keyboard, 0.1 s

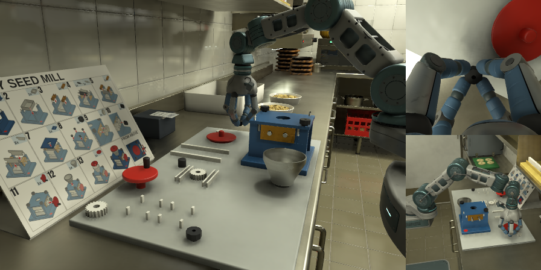R 132 285 1084, 0 100 0, -81 0 59, 20, tips 0 -19 156, 19 0 157, 0 20 157, -19 0 157. Base. Camera 1199, 0 30 95, 100 -1 0

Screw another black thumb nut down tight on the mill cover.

> d11 r12 s13 q9 x15
